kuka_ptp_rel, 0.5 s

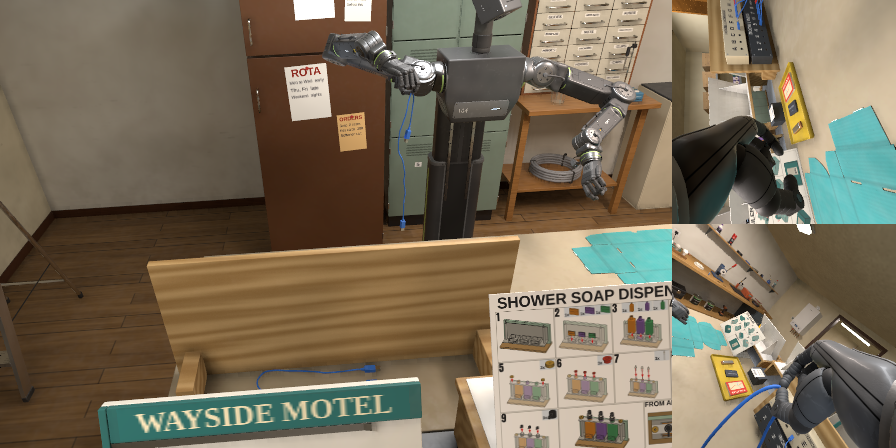R joints 56 117 -31 127 142 -44 -26, 370 -299 522, 32 26 -91, 70 58 42, 0, tips 14 33 91, 16 44 92, 6 38 53, -8 36 46, -18 35 43. L joints 6 73 -34 130 7 -46 8, 468 307 186, 56 47 -68, -64 77 0, 16, tips 14 -20 90, 14 -59 92, 5 -37 62, -9 -34 55, -18 -33 49. Torso joints 817. Base. Camera 1810 -594 1019, -84 3 -54, 6 100 -4

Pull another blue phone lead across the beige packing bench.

R: PTP_REL {A1 0.17, A2 -0.03, A3 -0.29, A4 -0.16, A5 0.09, A6 -0.10, A7 -0.25}
L: PTP_REL {A1 0.15, A2 -0.18, A3 -0.08, A4 0.08, A5 0.05, A6 -0.26, A7 -0.19}
L: GRIP(15.8)
SET_base({forward -28.6, left 72.9, turn_left -0.08})
